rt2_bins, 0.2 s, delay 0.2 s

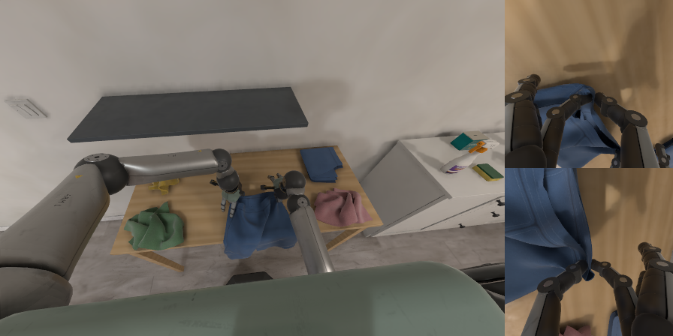R 513 -161 66, 36 10 -93, 93 -1 36, 0, tips 0 -10 146, 23 78 145, 0 6 148, -23 87 142. L 511 32 68, 23 -4 -97, 84 -50 22, 0, tips 0 16 145, 23 -77 146, 0 -1 145, -23 -87 142. Base. Head -6 52. Camera 130 -8 768, 61 -6 -79, -10 -99 0

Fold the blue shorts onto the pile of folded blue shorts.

0 128 128 128 128 128 128 255 128 128 128 128 128 128 128 128 128 128 128 128 128 128 128 128 128 128 255 128 128 128 128 128 128 128 128 128 128 128 128 128 128 128 128 128
